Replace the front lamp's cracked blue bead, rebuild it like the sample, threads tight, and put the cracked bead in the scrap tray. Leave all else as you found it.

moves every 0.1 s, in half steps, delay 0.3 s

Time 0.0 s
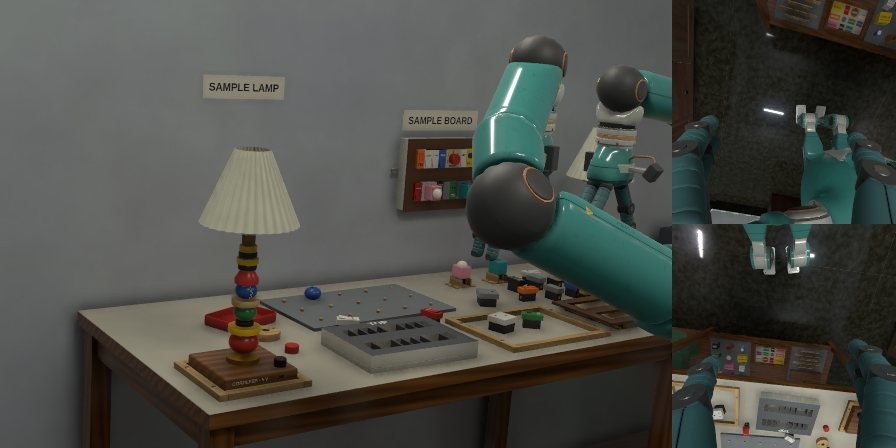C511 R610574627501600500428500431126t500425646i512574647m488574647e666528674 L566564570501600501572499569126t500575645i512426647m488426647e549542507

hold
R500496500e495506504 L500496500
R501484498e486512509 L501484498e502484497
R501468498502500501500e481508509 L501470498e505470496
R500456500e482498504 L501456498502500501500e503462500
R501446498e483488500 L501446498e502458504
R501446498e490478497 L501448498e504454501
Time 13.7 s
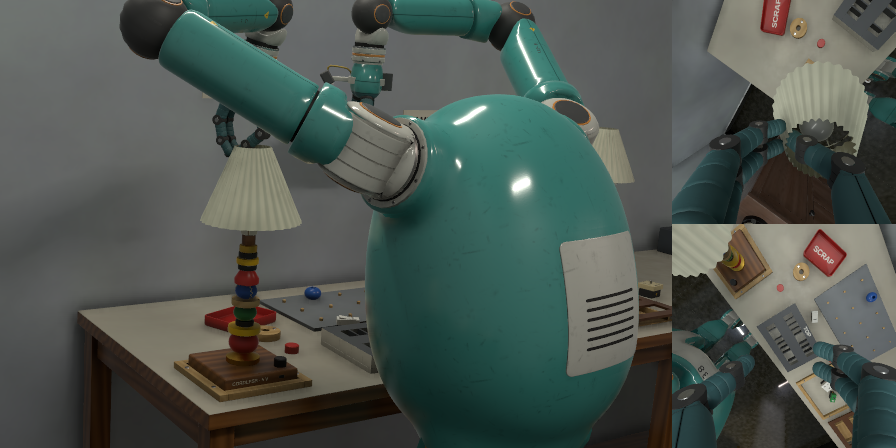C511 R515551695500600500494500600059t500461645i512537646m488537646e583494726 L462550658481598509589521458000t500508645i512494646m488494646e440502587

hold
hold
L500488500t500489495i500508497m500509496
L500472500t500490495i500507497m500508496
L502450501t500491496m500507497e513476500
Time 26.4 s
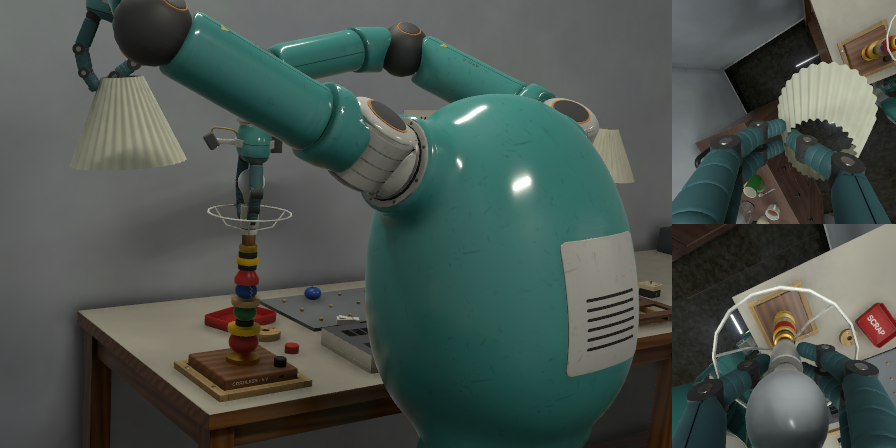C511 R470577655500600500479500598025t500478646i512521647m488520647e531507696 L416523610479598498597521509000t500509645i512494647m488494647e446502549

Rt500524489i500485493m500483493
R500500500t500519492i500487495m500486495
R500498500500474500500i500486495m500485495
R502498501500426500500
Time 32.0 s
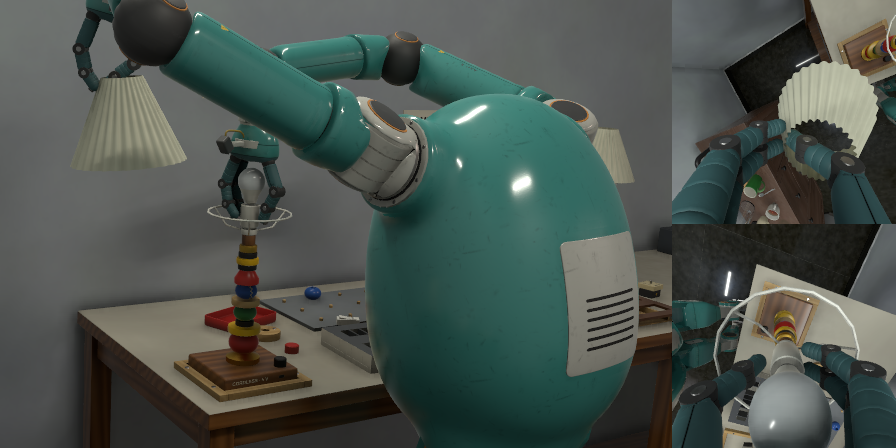C511 R470577654500600500425500566035t500473646i512526646m488526647e530511698 L416524610479598498597521509000t500509645i512494647m488494647e446502549

R500498500500542500500t500505500i500496500m500494500
Rt500505500i500501500m500499499
R500500500500504500500t500505498i500497499m500495498
Rt500515493i500489496m500488495
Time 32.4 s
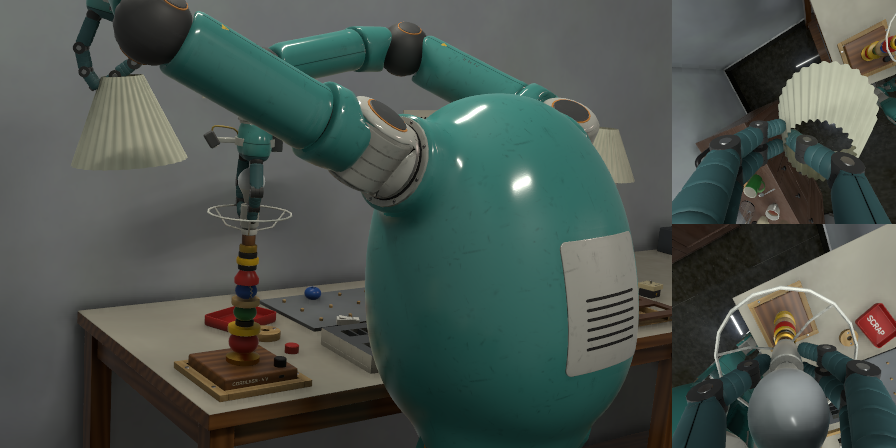C511 R470577654500600500481500598024t500479646i512521646m488520647e531507696 L417523610479598498597521509000t500509645i512494647m488494647e446502548

Rt500523489i500481494m500480493
R500500500500474500500t500524488i500480493m500479492
R500500500500426500500
R500500500500392500500e497518510
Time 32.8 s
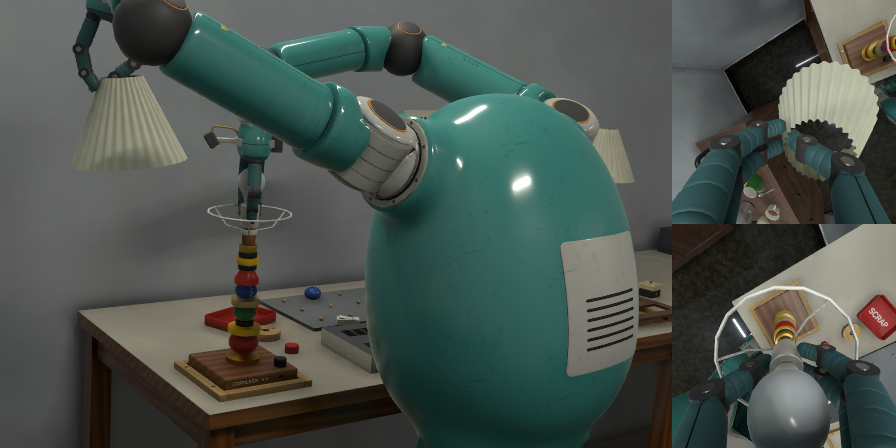C511 R470577654500600500485500599021t500481645i512521646m488519646e531507696 L416523610479598498597521509000t500509645i512494647m488494647e446502549

R502498501500382500500
R502498501502380501500
R500498500502380501500e497518508
R500498500500380500500
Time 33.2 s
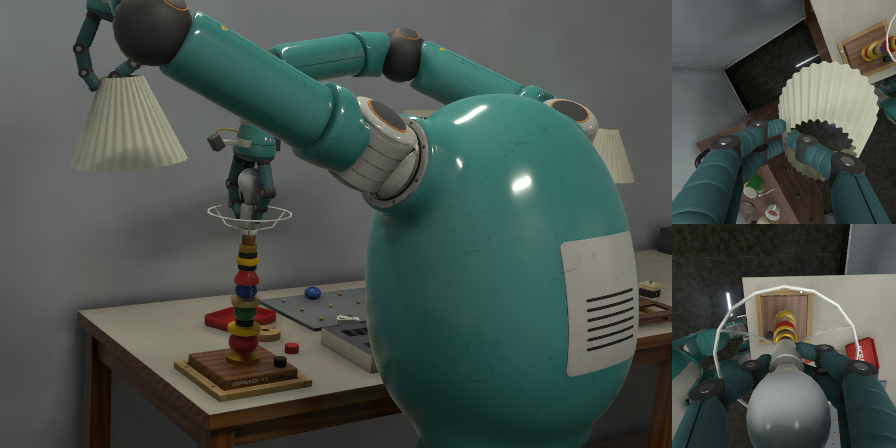C511 R470577655500600500433500575020t500482645i512520646m488518646e531509697 L417523610479598498597521509000t500509645i512494647m488494647e446502549

R500498500500380500500
R500498500500380500500e498516503
R500498500503380500500
R500498500502380501500
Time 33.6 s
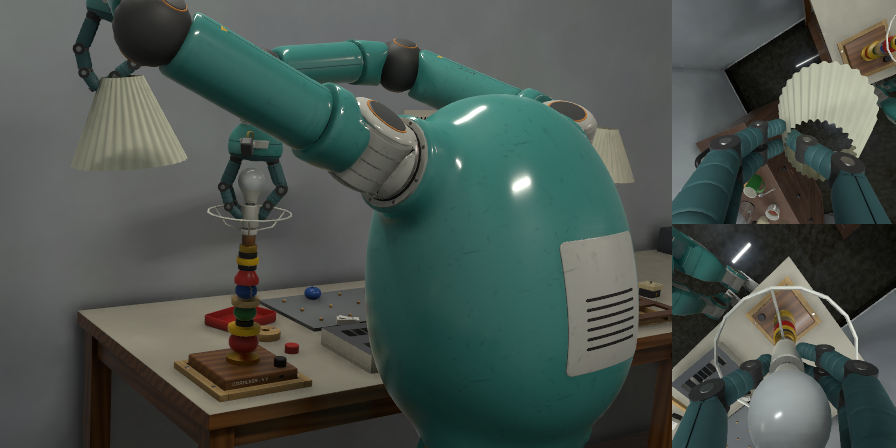C511 R470577655500600500400500495020t500482645i512520646m488518646e530514700 L417523610479598498597521509000t500509645i512494647m488494647e446503549

R500498500500380500500e496516505
R500498500501380498500
R500498500503380500500
R500498500502380501500e497510500
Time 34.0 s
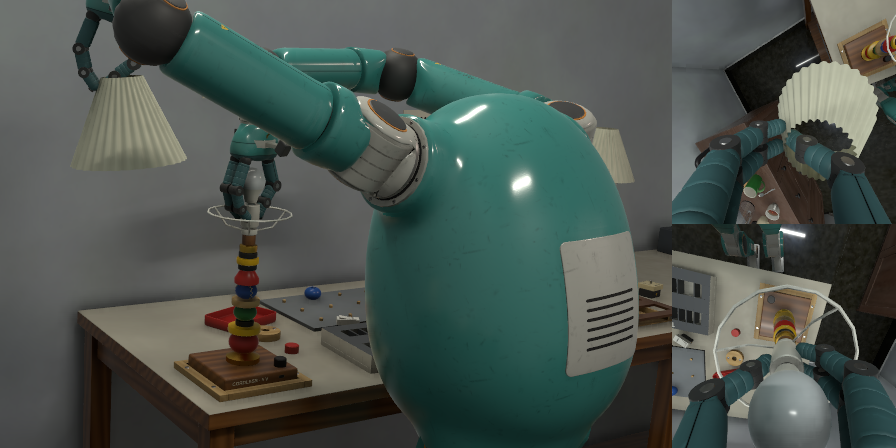C511 R470577655499600500441499419020t500482645i512520646m488518646e529518701 L416523610479598498597521509000t500509645i512494647m488494647e446502548

R501498498500380500500
R501498498501380498500
R501498498503380500500e497508498
R501498498502380501500
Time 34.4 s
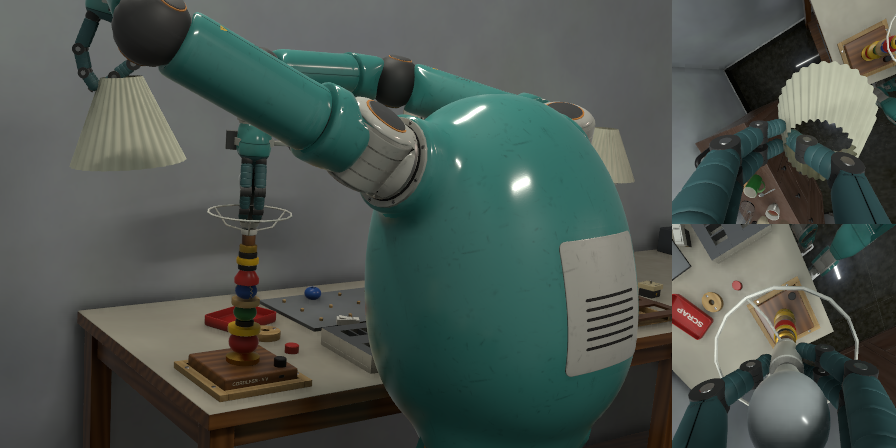C511 R469577655499600500515500401020t500482645i512520646m488518646e529521701 L416523610479598498597521509000t500509645i512494647m488494647e446502549

R501498498502382501500
R501498498503380500500e497506498
R500498500503380500500
R502498501500404500500t500512496i500490497m500490497
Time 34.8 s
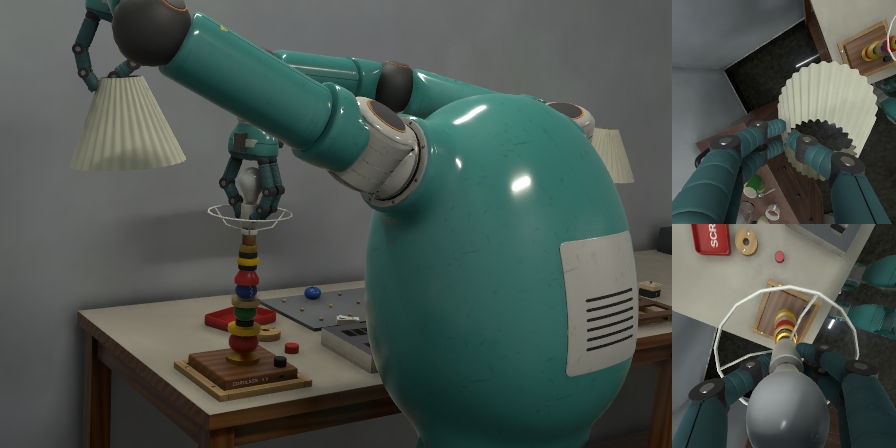C511 R469577655500600500591500459020t500482645i512520646m488518646e528524701 L416523610479598498597521509000t500509645i512494647m488494647e446502549

R502498501500448500500t500499500i500499500m500499500
R500498503500482500500t500499500i500502500m500502500
Rt500498500i500503500m500503500
Rt500498500i500504500m500504500
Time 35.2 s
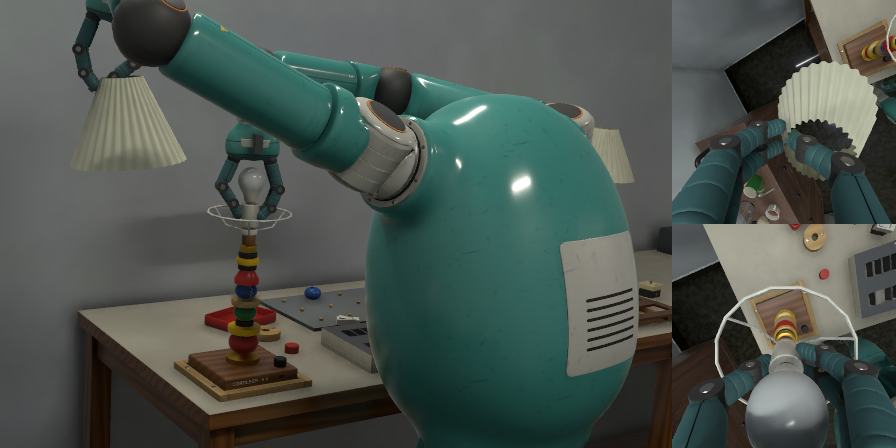C511 R469577655500600500596500529020t500481645i512520646m488518646e527526701 L416523610479598498597521509000t500509645i512494647m488494647e446502549

Rt500496500i500505500m500506500
Rt500495500i500503500
Ri500502500
R501500498
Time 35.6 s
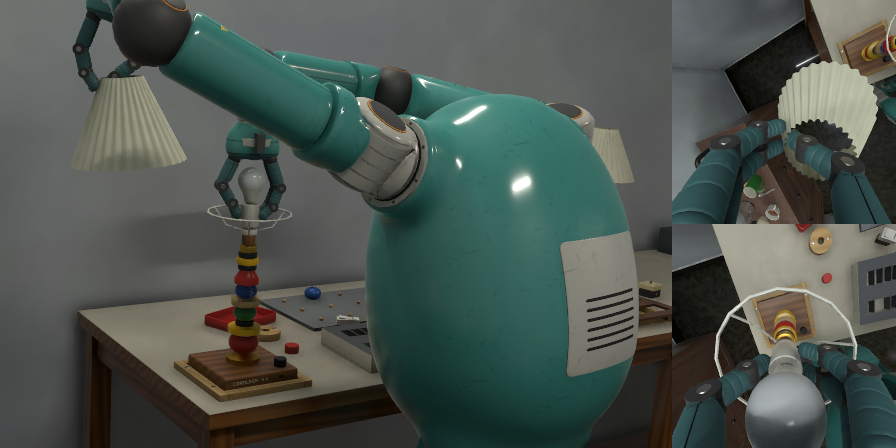C511 R469577655500600499593500537027t500478645i512522646m488521647e527526701 L416523610479598498597521509000t500509645i512494647m488494647e446502549

R501500498500526500500
R500500500500572500500e503488500
R500500503500606500500
R500500503500616500500
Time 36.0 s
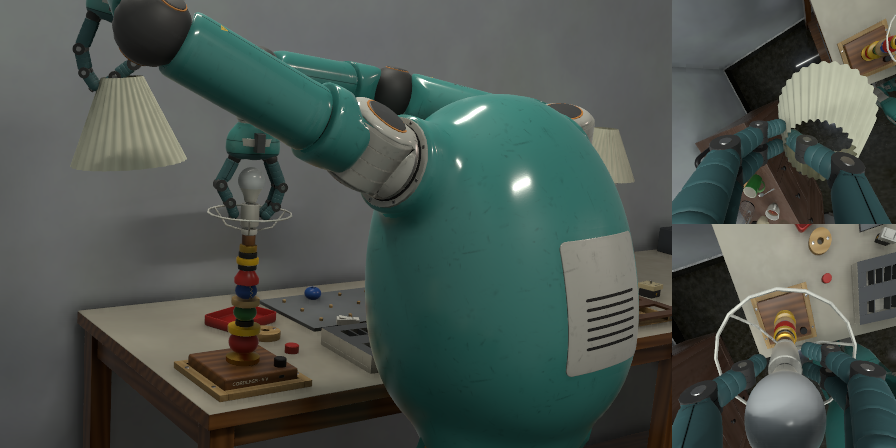C511 R469577655500600499593500536035t500473645i512525646m488526647e527526701 L416523610479598498597521509000t500509645i512494647m488494647e446502549

R500502503498618499500e503490502
R500500503500618500500
R502498501500620500500
R503500500499618502500e504488501
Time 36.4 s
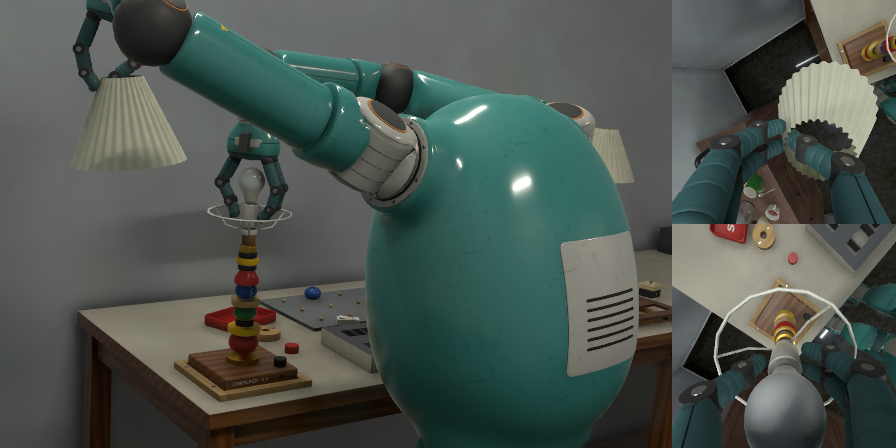C511 R470577655500600500592500460036t500473645i512526646m488526647e528525701 L417523610479598498597521509000t500509645i512494647m488494647e446502549

R502500501497618500500
R502500501498618499500
R502502501498618499500e502484497
R501500498500618500500
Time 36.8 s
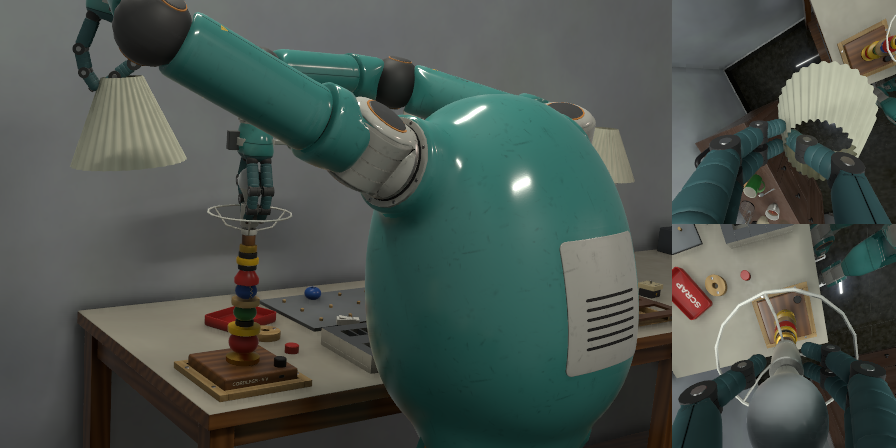C511 R470577655499600500527500404036t500473645i512526646m488526647e529522701 L417523610479598498597521509000t500509645i512494647m488494647e446502549

R501498498500618500500
R501500498498618499500e502484497
R501498498499618502500
R501500498499618502500
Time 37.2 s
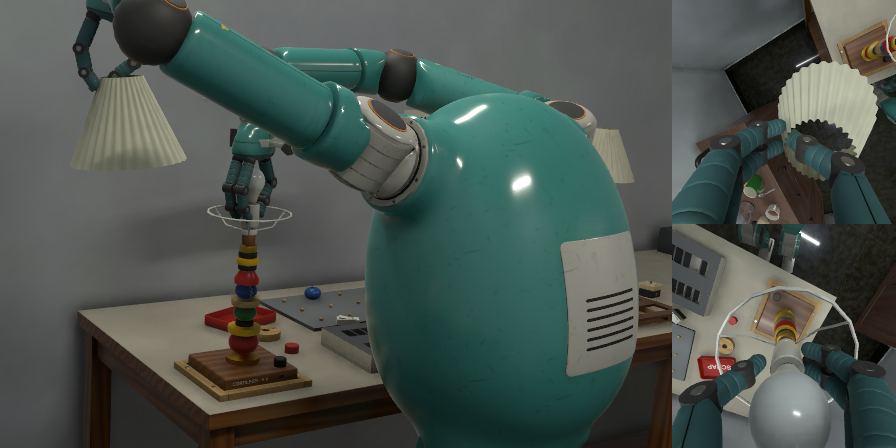C511 R470577655500600500443500418036t500473645i512526646m488526647e529519701 L417523610479598498597521509000t500509645i512494647m488494647e446502548

R501500498500618500500e502480494
R500500497498618499500
R500500497498618499500
R498500499499618502500e504476491
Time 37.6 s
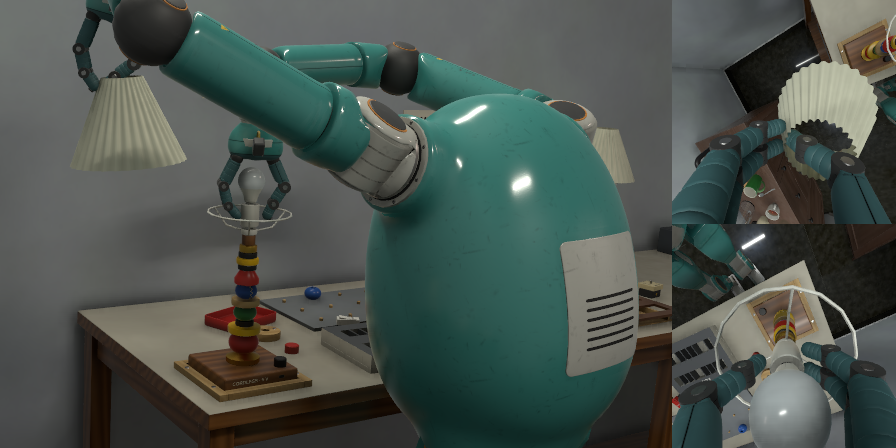C511 R470577655500600500402500481036t500473645i512526646m488526647e530515700 L416523610479598498597521509000t500509645i512494647m488494647e446502549

R498500499500618500500t500505500i500495500m500495500
R498498499500620500500
R498500499500602500500t500505500m500495500e503482490
R500502500499574502500t500505500i500495500m500495500
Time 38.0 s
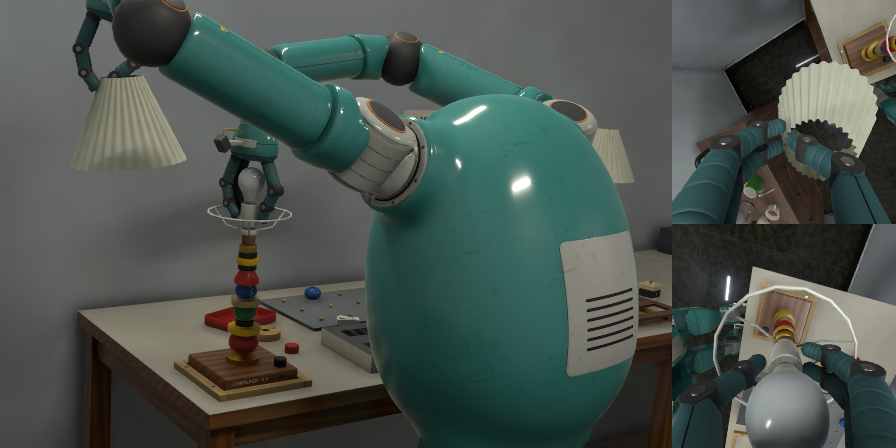C511 R470577655500600500430500572035t500473645i512526646m488526647e530511698 L416523610479598498597521509000t500509645i512494647m488494647e446503549

R500500500499544502500t500505500i500495500m500495500
R500500500500518500500t500499500i500501500m500495500
Rt500502499i500499499m500499499
Rt500511496i500492497m500493497
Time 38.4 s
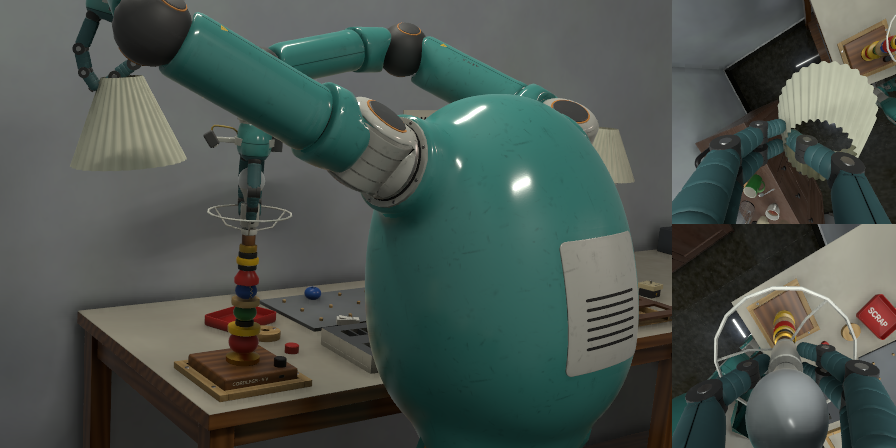C511 R470577655500600500489500599025t500479646i512521647m488520647e531507696 L416523610479598498597521509000t500509645i512494647m488494647e446502549

R500500500t500521492i500484495m500487495
R500500500500474500500t500517494i500487496m500489496
R502500501500430500500t500518493i500486496m500487496e498510506
R502498501500400500500i500486495
R502498501500388500500
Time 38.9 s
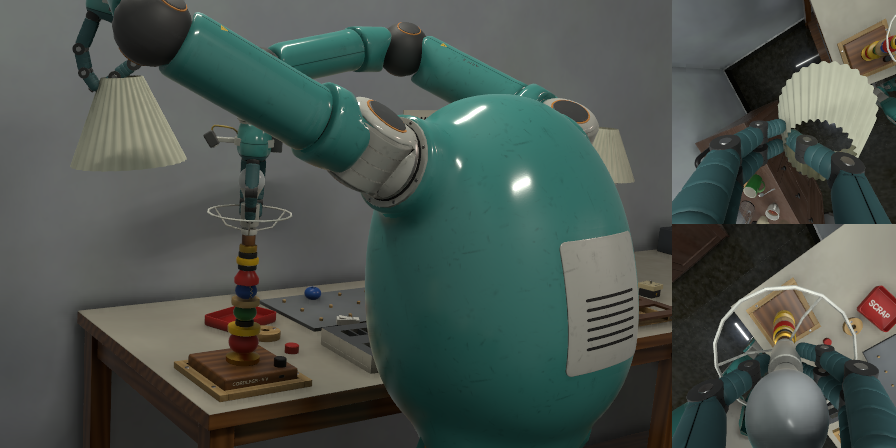C511 R470577655500600500493500600022t500480645i512520646m488518646e531507696 L416523610479598498597521509000t500509645i512494647m488494647e446502549

R502500501500386500500i500485495e498518509
R502498501502388501500
R502498501502388501500
R500500500501386498500
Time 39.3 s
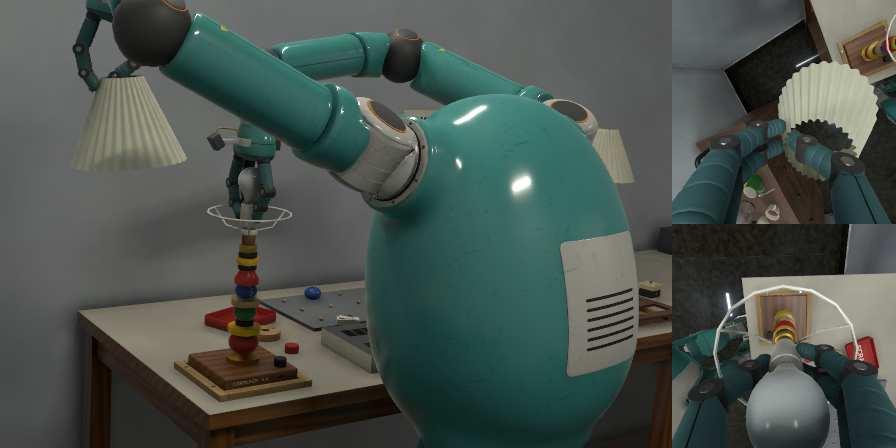C511 R470577655500600500434500575021t500481645i512520646m488518646e530511698 L416523610479598498597521509000t500509645i512494647m488494647e446502549

R500498500501386498500e495516504
R500498500500386500500
R500498500500386500500t500519491i500483494m500485494
R502498501502386501500t500522490i500481493m500483493e499512502
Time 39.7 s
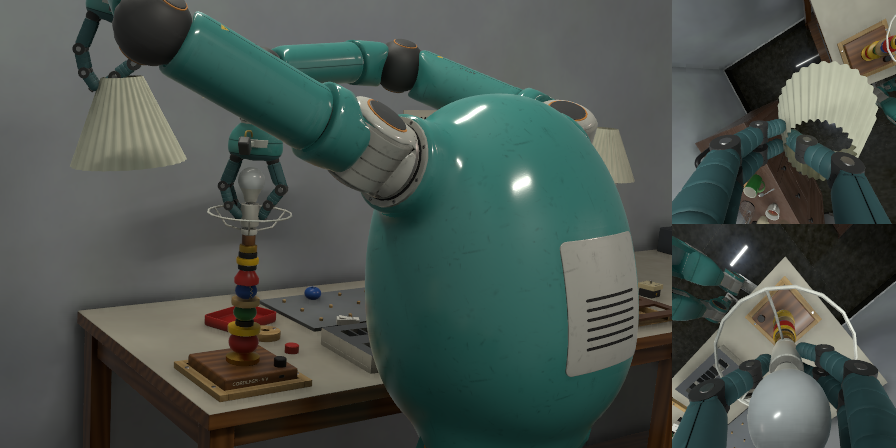C511 R470577655500600500400500501021t500481645i512520646m488518647e530515700 L416523610479598498597521509000t500509645i512494647m488494647e446502548

R500500500502388501500t500519491i500483494m500485494
R500498500501388498500t500521490i500481493m500483493
R500498500501386498500t500524489i500479492m500482492e496512502
R500498500502386501500
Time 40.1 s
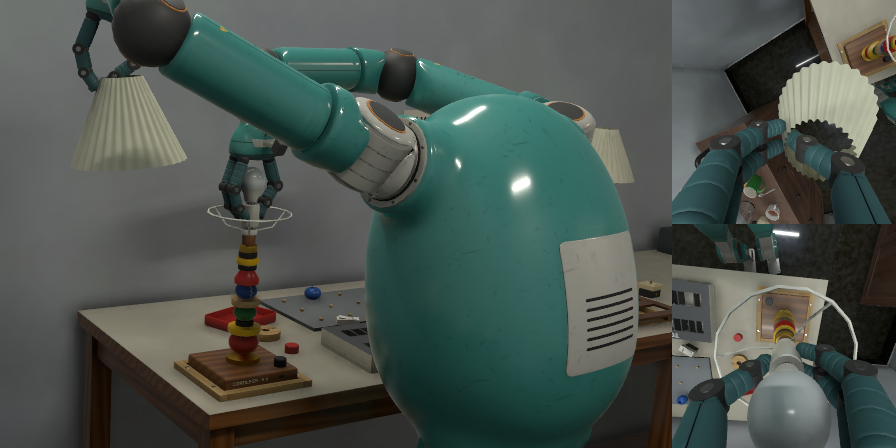C511 R470577655500600500433500426021t500481645i512520646m488518646e529518701 L416523610479598498597521509000t500509645i512494647m488494647e446502549

R502498501502386501500
R502498501503386500500e498508499
R500498500503386500500
R500498500500388500500
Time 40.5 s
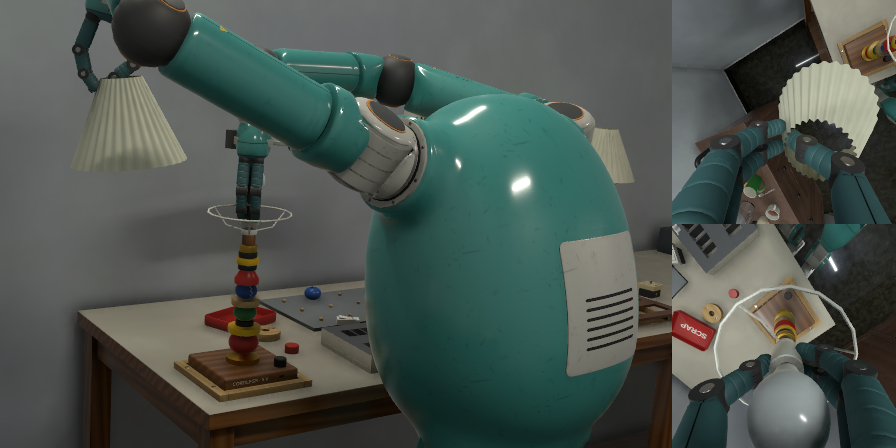C511 R469577655500600499511499401020t500481645i512520646m488517646e529522701 L416524610479598498597521509000t500509645i512494647m488494647e446503549

R500498500500388500500e500508500
R500498500502388501500
R500498500502386501500
R500496500502386501500e497504500
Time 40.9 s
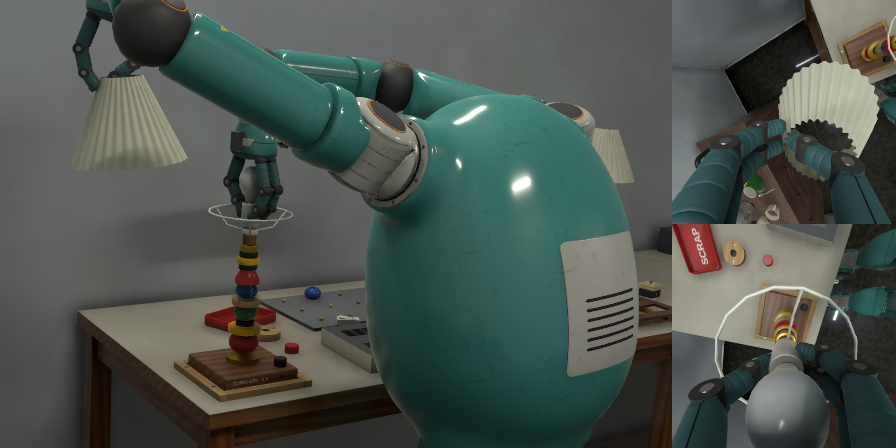C511 R470577655500600499582499442020t500481645i512520646m488517646e528524701 L416523610479598498597521509000t500509645i512494647m488494647e446503549

R502496501502412501500
R502496501500456500500
Rt500521490i500481493m500485494
Rt500523490m500484494
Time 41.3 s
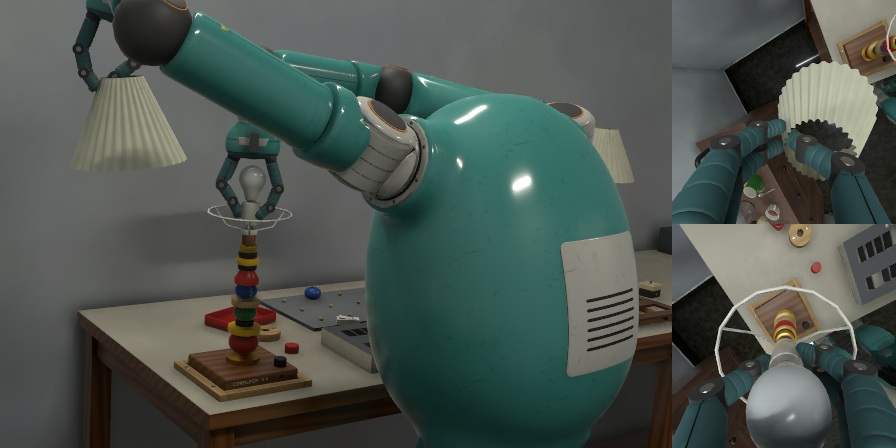C511 R469576655500600500597500522020t500481645i512519646m488517646e528526701 L416523610479598498597521509000t500509645i512494647m488494647e446502549

Rt500524489i500479492m500483494
R499494502t500519492i500484494m500487495
R500480500i500483494
R502462501t500518492i500484494
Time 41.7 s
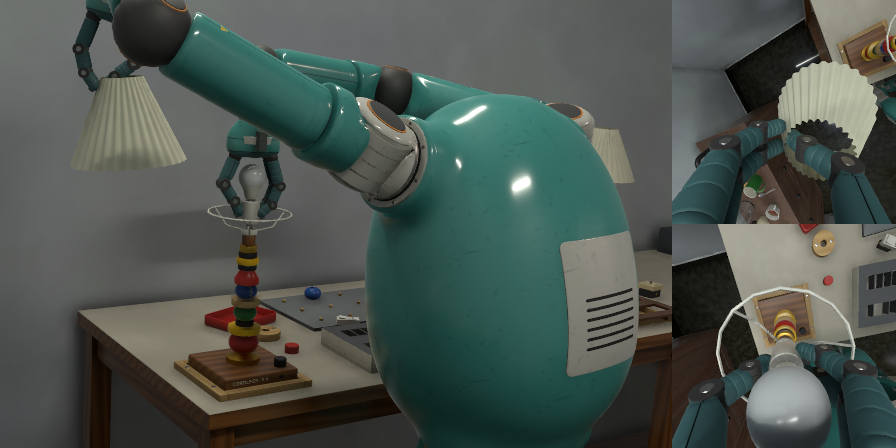C511 R469576655500600499591500541020t500481645i512519646m488517646e528526701 L416523610479598498597521509000t500509645i512494647m488494647e446503549

R502444504t500517494i500485495m500488496
R506444519500508500500t500518492i500484494m500487495
R513462542500524500500t500520491i500482493m500485494
R522482571500538500500t500523489i500480492m500483493e535486546
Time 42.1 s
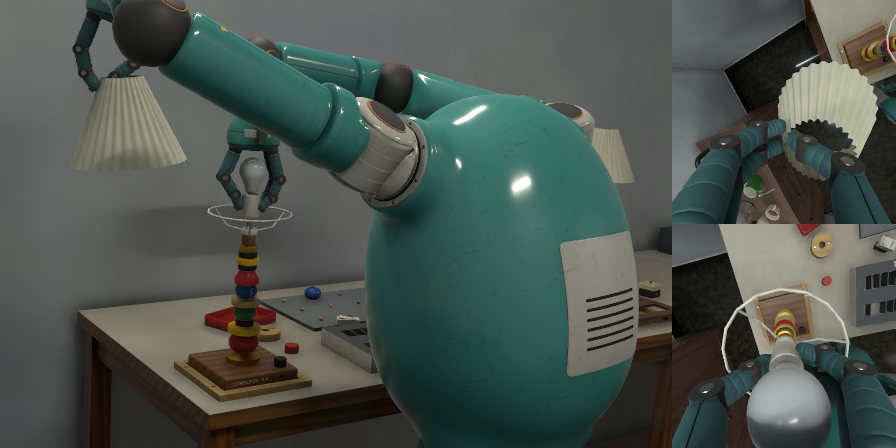C511 R470572655500600499591500541020t500481645i512520646m488518646e528524701 L416523610479598498597521509000t500509645i512494647m488494647e446503549

R530498594500544500500t500524489i500479492e548496563
R532514601500544500500e553508567
R530532597501542498500e551520563
R524538582500546500500e545522551
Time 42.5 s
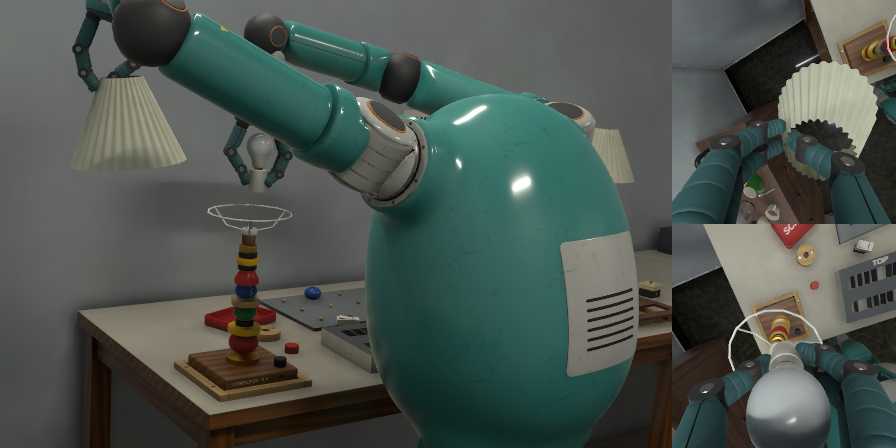C511 R471563661500600499596500529020t500481645i512520646m488517646e532519706 L416523610479598498597521509000t500509645i512494647m488494647e446502549

R520542564500558500500e537522540
R519548561500564500500e537522535
R522564568498562499500e540532537
R523570577500560500500
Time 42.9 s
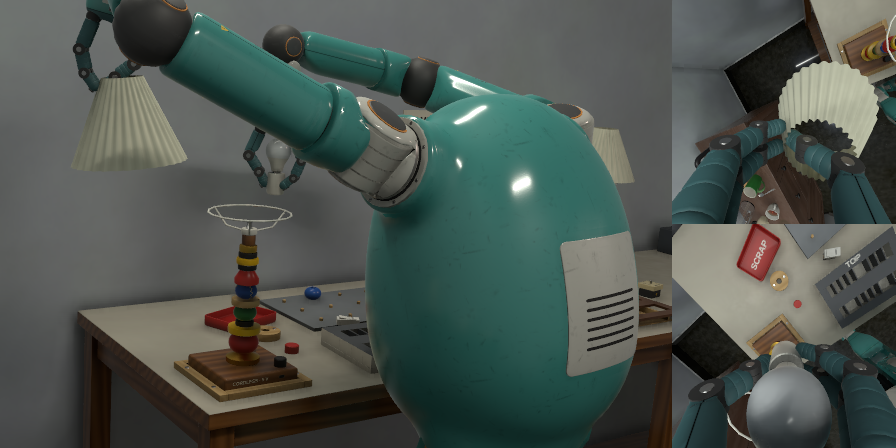C511 R479569684500600500600500492020t500481645i512520646m488517646e543523719 L416523610479598498597521509000t500509645i512494647m488494647e446502549

R524578585500560500500
R524578588500562500500
R527580587500564500500
R526580586500564500500
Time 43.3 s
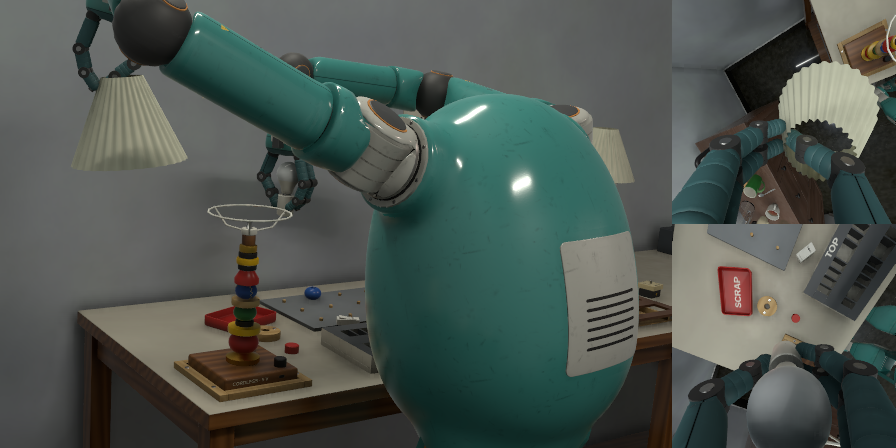C511 R483580697500600500588500452020t500481645i512520646m488517646e552529727 L417523610479598499597521509000t500509645i512494647m488494647e446502549

R526580586500562500500
R526578586500562500500e535532516
R525576583500560500500e530530513
R522568574500556500500e524532508
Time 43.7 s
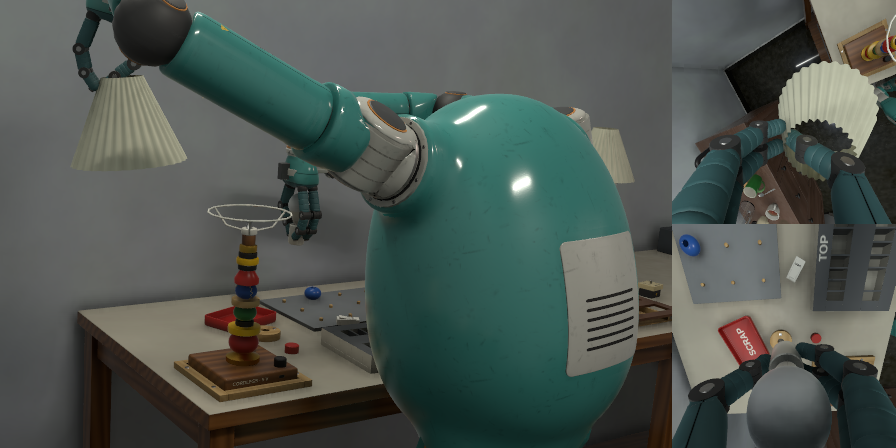C511 R489600718500600500551500414020t500481645i512520646m488517646e562539734 L417523610479598498597521509000t500509645i512494647m488494647e446502549

R518554560502552501500e518528503
R513544547502546501500e512522501
R511540536500536500500e506520499
R510550530500524500500e502526497
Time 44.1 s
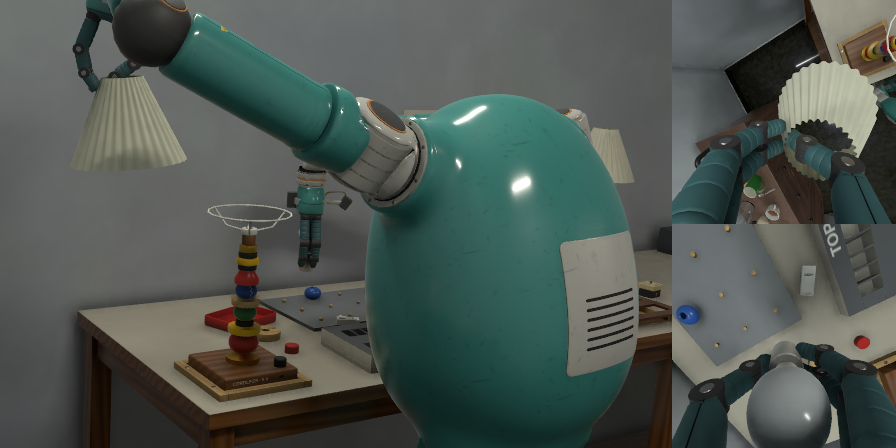C511 R495616736501600500509499400020t500481645i512520646m488517646e568546736 L416523610479598498597521509000t500509645i512494647m488494647e446503549

R506562529e499532494
R506566519e495536494
R503556510e495530494
R499534504e495518494
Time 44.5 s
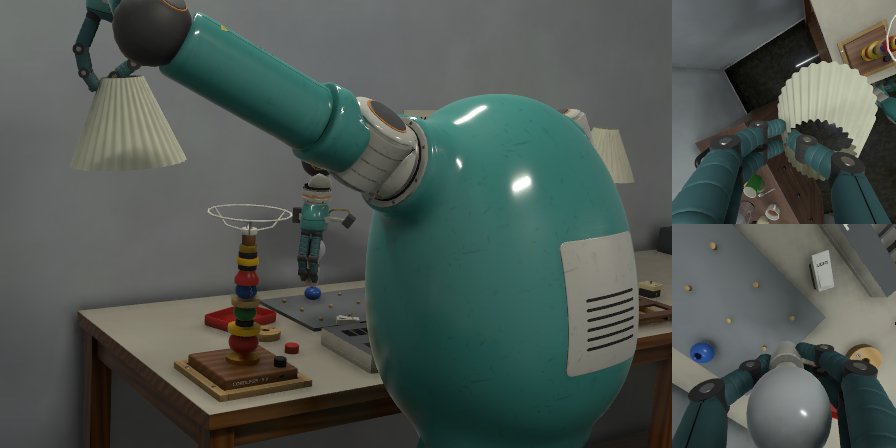C511 R497626745500600500481500402020t500481645i512520646m488517646e570551736 L417523610479598498597521509000t500509645i512494647m488494647e446502549

R500522500e496512495
R498510499e498506499
Re500502500
R500500500
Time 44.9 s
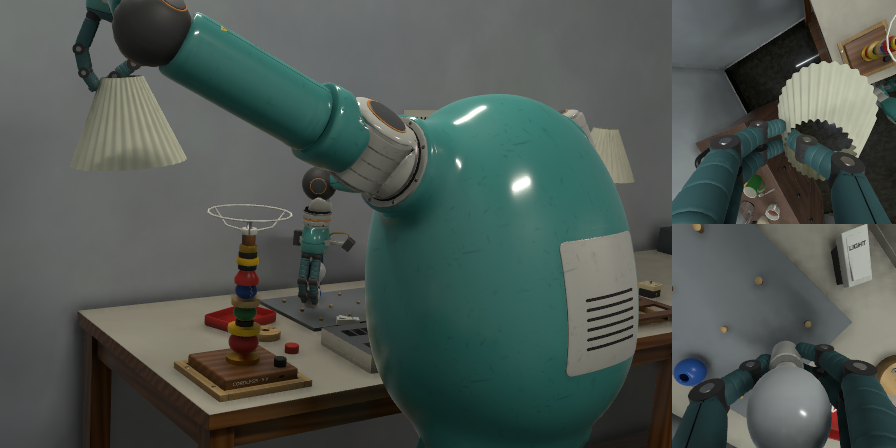C511 R498638748500600500480500402020t500481645i512520646m488517646e568558735 L416523610479598498597521509000t500509645i512494647m488494647e446502549

Li500504498m500506497
hold
hold
hold
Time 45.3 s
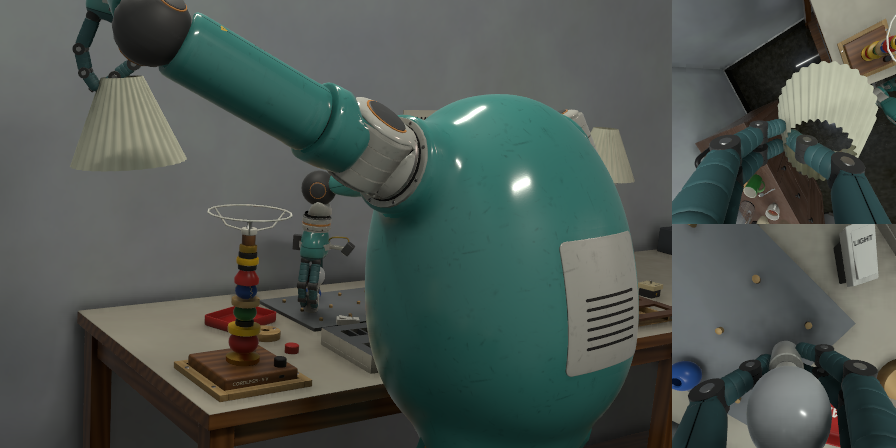C511 R498639747500600500480500402020t500481645i512520646m488517646e568558734 L416523610479598498597521509000t500509645i512494647m488494647e446502549

R500500500
R500502500i500478491
R500504500
R500506500
hold
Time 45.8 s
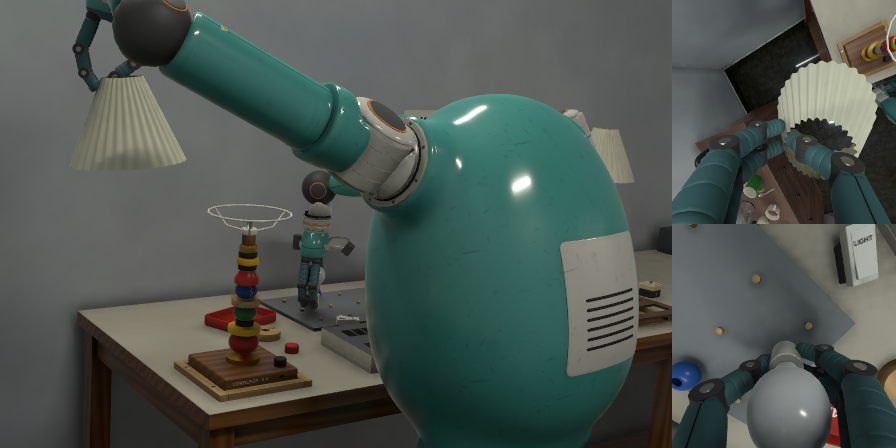C511 R498639747500600500480500402020t500481645i512520646m488517646e568558734 L416523610479598498597521509000t500509645i512493647m488494646e446502549

R500504500
R500504500
R501506498
hold
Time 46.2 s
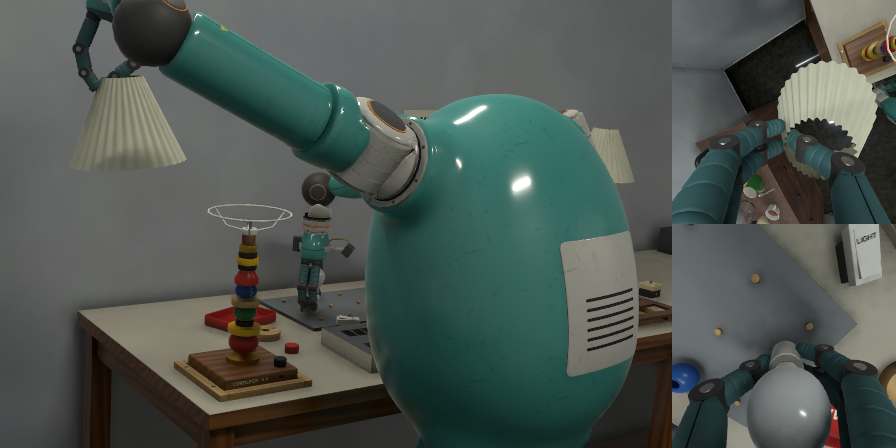C511 R498640747500600500480500402020t500481645i512520646m488517646e568559734 L416523610479598498597521509000t500509645i512493647m488494646e446502549

R500504500
R499504502
R500504500
R500504500
